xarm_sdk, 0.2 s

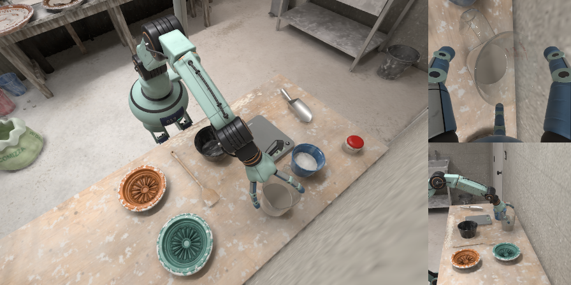R 703 54 994, 50 27 -82, 78 -55 29, 142, tips 0 -82 146, 71 41 147, -71 41 146. Camera 810 -214 1637, -47 28 -84, 59 81 -6
arm.set_servo_cartesian([703.4, 54.1, 994.2, 160.7, -29.2, 64.5])
arm.set_gripper_position(850)
arm.move_thumb(0.0, -82.3, 146.2)
arm.move_index(70.8, 41.0, 146.6)
arm.move_middle(-70.9, 40.7, 146.3)

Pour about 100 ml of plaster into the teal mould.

arm.set_servo_cartesian([717.7, 62.3, 971.2, 160.3, -29.3, 64.6])
arm.move_thumb(0.0, -82.4, 146.3)
arm.move_index(70.7, 41.1, 146.2)
arm.move_middle(-71.9, 41.0, 146.1)
